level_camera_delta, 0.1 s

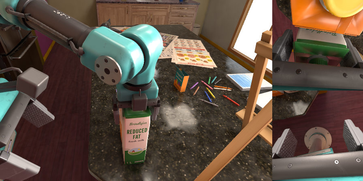R -161 242 170, 46 88 8, 18 0 -98, 94. L 12 319 320, 0 100 0, 98 0 17, 89. Camera 512, 3 60 80, 100 -5 0

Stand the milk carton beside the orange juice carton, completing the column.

L500492499500500500505
